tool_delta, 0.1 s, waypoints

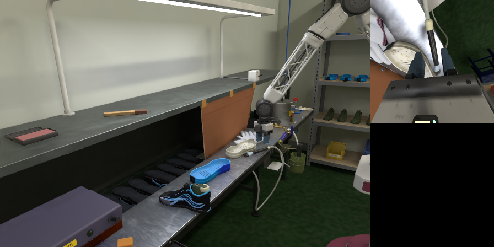R 415 533 1383, 0 100 0, 53 0 -85, 38. Camera 602, -1 29 96, 100 4 0

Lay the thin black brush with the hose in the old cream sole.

R500500500500500499495
